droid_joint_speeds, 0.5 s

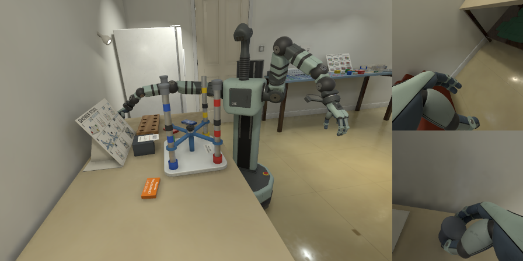R joints 115 65 33 32 38 -12 -15, 476 -778 63, 41 4 -91, 10 -100 0, 28, tips 12 18 104, 20 59 105, 5 59 105, -8 35 48. L joints 158 -1 -56 119 -23 -9 5, 398 488 167, -1 0 -100, -77 -64 1, 57, tips 13 -4 104, 20 -74 105, 5 -74 105, -8 -34 55. Torso joints 533. Base. Camera 1337 332 521, -80 -45 -40, -47 88 -5

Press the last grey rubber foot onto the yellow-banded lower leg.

[0.01, 0.01, 0.00, 0.00, 0.00, 0.00, -0.01, 0.83, 0.000, 0.000, 0.000, 0.000, 0.000, 0.000, 0.000, 0.000, 0.000, -0.002, 0.002, -0.002, 0.01, 0.00, -0.01, 0.01, 0.00, 0.00, -0.01, 0.29, 0.000, 0.000, 0.000, 0.000, 0.000, 0.000, 0.000, 0.000, 0.000, 0.000, 0.000, 0.000, 0.000, -0.006, -0.002, -0.001]
